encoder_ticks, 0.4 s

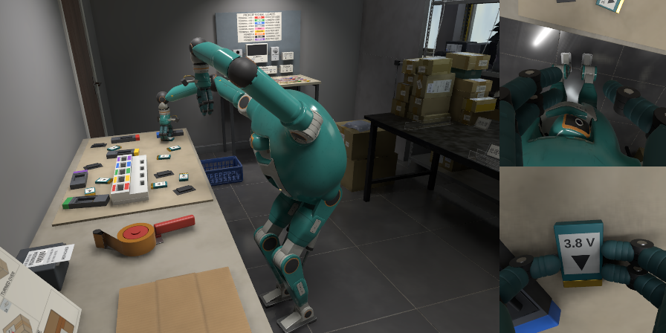R joints 60 108 -59 70 -66 73 104, 404 -672 16, 1 0 -100, 56 83 0, 34, tips 0 -28 130, 12 23 130, -12 23 131. L joints 152 41 -78 90 -50 98 -4, 370 -41 308, 0 0 -100, 0 -100 0, 38, tips 0 28 145, 12 -27 146, -12 -27 146. Torso joints 397. Base. Camera 789 1297 637, -38 -84 -38, -90 42 -3
2734,3274,1375,2846,1301,2880,3236,34,0,-28,130,12,23,130,-12,23,131,3781,2513,1158,3070,1474,3166,2002,38,0,28,145,12,-27,146,-12,-27,146,397,0,0,2048

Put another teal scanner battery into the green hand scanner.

2742,3275,1383,2846,1295,2893,3211,18,0,-24,128,12,20,129,-12,21,129,3781,2513,1158,3070,1475,3166,2002,38,0,28,145,12,-27,146,-12,-27,146,397,0,0,2048
